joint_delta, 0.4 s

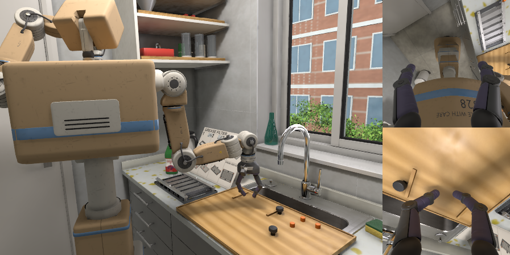R joints 2 0 92 107 -3 -105 -139, 26 -586 81, 2 -4 -100, 66 75 -2, 26, tips 0 -22 146, 0 21 146. L joints 147 -6 -103 89 -70 57 -81, 284 15 504, 0 0 -100, 0 -100 0, 126, tips 0 75 146, 0 -74 147. Torso joints 660. Base. Camera -926 -156 552, 97 -19 -17, -20 -98 -4

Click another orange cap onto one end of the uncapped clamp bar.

R469603656373507526410500t500500500i500500500 L500500499500500500499500
